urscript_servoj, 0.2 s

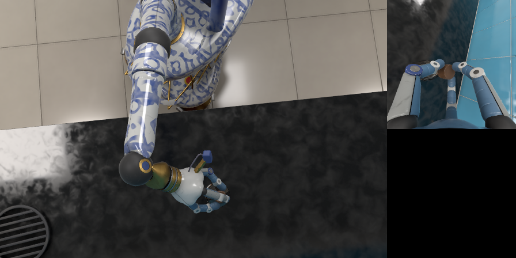R joints -45 34 -14 42 59 87 -10, 401 514 240, -27 75 -60, 71 58 40, 25, tips 0 -25 147, 9 5 148, -23 14 147. Torso joints 358. Camera 406 438 1293, -9 -8 -99, -63 77 -1
servoj([-0.7781, 0.5984, -0.2501, 0.7358, 1.0305, 1.5213, -0.1689])
rq_move(210)
set_thumb([0.000, -0.025, 0.147])
set_index([0.009, 0.005, 0.148])
set_middle([-0.023, 0.014, 0.147])
set_torso([0.358])

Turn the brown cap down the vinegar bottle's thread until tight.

rq_move(245)
set_thumb([0.000, -0.001, 0.135])
set_index([-0.019, -0.011, 0.124])
set_middle([0.007, -0.003, 0.129])
